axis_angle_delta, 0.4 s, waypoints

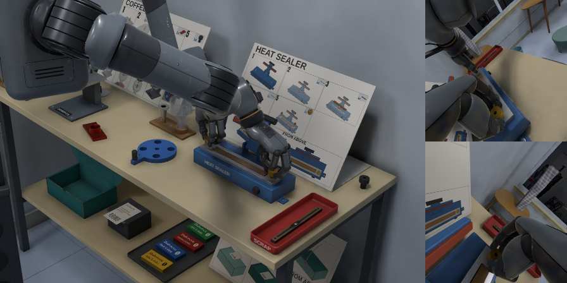R 592 -116 78, 1 0 -100, 49 -87 1, 16, tips 17 30 123, 25 64 124, 6 63 123, -13 42 57. L 507 100 76, 0 -1 -100, -21 98 -1, 16, tips 16 -30 123, 25 -64 124, 6 -62 123, -14 -43 56. Base. Camera -170 -1378 1001, 37 79 -50, 91 -41 2

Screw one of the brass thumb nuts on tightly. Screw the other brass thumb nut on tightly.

right position: -0.1 -0.2 0.0; rotation: -0.01 -0.01 -1.00 23.0; gripper: 0.1; thumb: 0.2 1.8 -0.6; index: -0.1 -0.7 -0.2; middle: 0.0 -0.5 -0.2; ring: 0.0 -0.1 0.1
left position: -0.5 0.0 -0.1; rotation: 0.00 0.02 -1.00 22.5; gripper: 0.1; thumb: 0.5 -1.9 -0.6; index: -0.1 1.0 -0.3; middle: 0.0 0.6 -0.3; ring: 0.0 0.0 0.0
base: 0.0 0.0 0.0
